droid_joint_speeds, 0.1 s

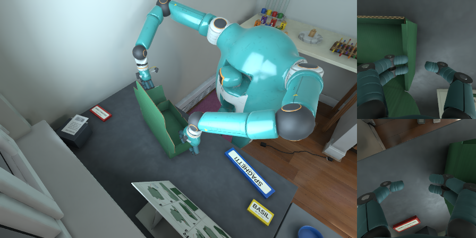R joints 89 90 -95 108 104 -59 -56, 421 -348 78, 1 17 -98, 4 98 17, 46, tips 0 -32 129, 12 31 130, -12 31 130. L joints 110 51 -110 105 105 -47 -26, 444 78 73, -1 -21 -98, 5 98 -21, 30, tips 0 24 129, 12 -23 131, -12 -23 131. Torso joints 468. Base. Camera 752 445 838, -36 -53 -77, -83 56 1

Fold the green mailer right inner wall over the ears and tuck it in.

[0.11, -0.12, 0.14, 0.16, 0.03, -0.05, 0.33, 0.63, 0.000, 0.000, 0.000, 0.000, 0.000, 0.000, 0.000, 0.000, 0.000, -0.01, 0.00, 0.00, -0.01, 0.01, 0.00, -0.01, 0.74, 0.000, 0.000, 0.000, 0.000, 0.000, 0.000, 0.000, 0.000, 0.000, 0.000, 0.000, 0.000, 0.00]
